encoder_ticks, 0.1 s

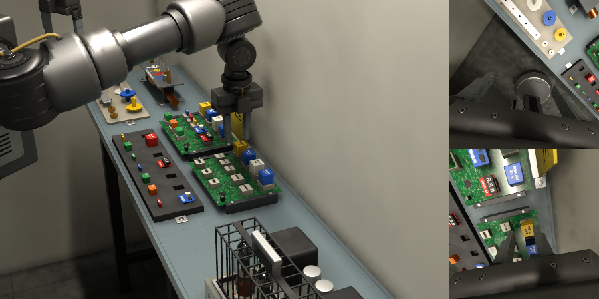R joints 102 23 -122 76 -65 17 -95, 615 -259 932, 0 1 -100, 85 -52 0, 35. L joints 122 28 -123 92 -72 28 151, 565 266 1086, 0 0 -100, 0 -100 0, 110. Torso joints 756. Base. Camera -451 -1056 1619, 69 54 -48, 61 -79 -2
3204,2308,660,2913,1304,2242,968,35,3439,2362,647,3099,1229,2361,3765,110,756,0,0,2048

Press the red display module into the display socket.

3214,2312,694,3014,1287,2204,1056,42,3438,2361,647,3098,1230,2361,3764,110,756,0,0,2048
